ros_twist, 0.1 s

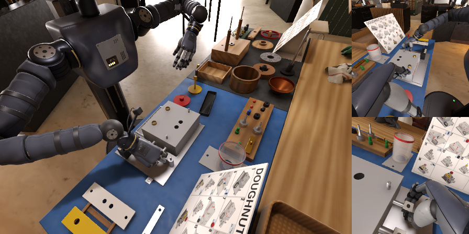R 492 -174 37, -2 34 -94, 100 4 -1, 16, tips 14 31 124, 24 62 125, 6 63 125, -10 43 56, -22 42 51. L 300 197 219, -44 -37 -82, -64 76 0, 96, tips 15 10 124, 21 -102 125, 4 -104 125, -12 -104 122, -28 -102 103. Base. Camera 762 -371 625, -43 50 -75, 80 60 -5

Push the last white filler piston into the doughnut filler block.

right_twist: {linear: {x: 0.000, y: 0.000, z: 0.000}, angular: {x: 0.00, y: 0.00, z: 0.00}}
right_gripper: {position: 0.002}
right_thumb: {thumb_x: 0.009, thumb_y: 0.010, thumb_z: 0.000}
right_index: {index_x: 0.000, index_y: 0.000, index_z: 0.000}
right_middle: {middle_x: 0.000, middle_y: 0.000, middle_z: 0.000}
right_ring: {ring_x: 0.000, ring_y: 0.000, ring_z: 0.000}
right_little: {little_x: 0.000, little_y: 0.000, little_z: 0.000}
left_twist: {linear: {x: 0.000, y: 0.000, z: 0.000}, angular: {x: 0.00, y: 0.00, z: 0.00}}
left_gripper: {position: 0.093}
left_thumb: {thumb_x: 0.000, thumb_y: 0.009, thumb_z: -0.004}
left_index: {index_x: -0.021, index_y: -0.012, index_z: -0.009}
left_middle: {middle_x: 0.000, middle_y: 0.140, middle_z: -0.010}
left_ring: {ring_x: 0.000, ring_y: 0.080, ring_z: 0.010}
left_little: {little_x: 0.000, little_y: 0.010, little_z: 0.010}
cmd_vel: {linear: {x: 0.000, y: 0.000}, angular: {z: 0.00}}
